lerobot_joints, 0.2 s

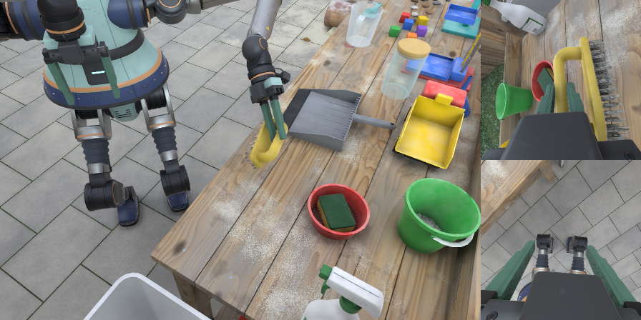R joints 124 3 -96 72 -56 97 -111, 410 30 299, 0 0 -100, 0 -100 0, 80. L joints 43 99 -54 125 45 -37 -1, 474 428 147, 80 6 -60, -48 -55 -69, 17. Torso joints 230. Camera 1026 183 731, -64 17 -75, 25 97 1
{"right_j1.pos": 124.2, "right_j2.pos": 3.0, "right_j3.pos": -95.7, "right_j4.pos": 72.0, "right_j5.pos": -56.2, "right_j6.pos": 97.1, "right_j7.pos": -110.6, "right_grip.pos": 100, "left_j1.pos": 42.8, "left_j2.pos": 99.4, "left_j3.pos": -54.1, "left_j4.pos": 124.7, "left_j5.pos": 45.5, "left_j6.pos": -37.5, "left_j7.pos": -1.2, "left_grip.pos": 22, "t1.pos": 230.1}

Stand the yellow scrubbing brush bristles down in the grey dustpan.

{"right_j1.pos": 124.2, "right_j2.pos": 3.0, "right_j3.pos": -95.7, "right_j4.pos": 72.1, "right_j5.pos": -56.3, "right_j6.pos": 97.0, "right_j7.pos": -110.6, "right_grip.pos": 100, "left_j1.pos": 49.2, "left_j2.pos": 106.8, "left_j3.pos": -67.1, "left_j4.pos": 129.3, "left_j5.pos": 23.2, "left_j6.pos": -34.6, "left_j7.pos": 14.3, "left_grip.pos": 0, "t1.pos": 230.3}
